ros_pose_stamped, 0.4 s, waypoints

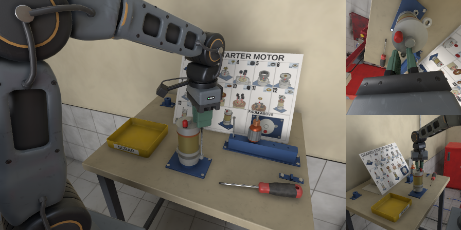R 405 -185 168, 0 0 -100, 81 58 0, 18. Base. Camera -63 -289 471, 80 32 -51, 34 -94 -6
pose: {position: {x: 0.4053, y: -0.1851, z: 0.1684}, orientation: {x: -0.458, y: -0.889, z: -0.001, w: 0.003}}
gripper: {position: 0.0176}
base: {forward: 0.0000, left: 0.0000, turn_left: 0.000}

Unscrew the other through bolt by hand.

pose: {position: {x: 0.4051, y: -0.1852, z: 0.1685}, orientation: {x: -0.821, y: -0.570, z: 0.001, w: 0.003}}
